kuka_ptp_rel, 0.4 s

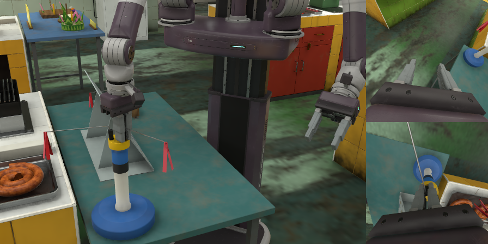R joints -10 62 13 60 0 46 118, 573 -99 285, 0 0 -100, 95 -32 0, 11. L joints 50 18 71 77 102 46 18, 421 381 308, 74 -20 -65, -26 -97 1, 56. Torso joints 886. Base. Camera 1381 435 766, -83 -37 -42, -41 91 1

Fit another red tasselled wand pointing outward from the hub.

R: PTP_REL {A1 -0.09, A2 -0.17, A3 0.05, A4 0.16, A5 -0.16, A6 -0.05, A7 0.19}
R: GRIP(25.8)
L: PTP_REL {A1 0.09, A2 -0.05, A3 0.03, A4 0.06, A5 -0.05, A6 0.05, A7 -0.05}
